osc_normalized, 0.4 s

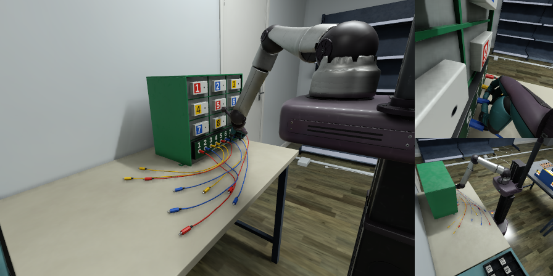R 585 -356 57, 51 -5 -86, -5 -100 3, 0, tips 15 36 105, 18 57 108, 6 45 63, -10 43 56, -22 42 51. Base. Camera -9 576 418, 61 -73 -31, -77 -64 -3

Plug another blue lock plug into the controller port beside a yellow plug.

[-0.010, -0.002, -0.001, 0.000, 0.000, 0.000, 1.00, 0.000, 0.000, 0.000, 0.000, 0.000, 0.000, 0.000, 0.000, 0.000, 0.000, 0.000, 0.000, 0.000, 0.000, 0.000, 0.000, 0.000, 0.000]
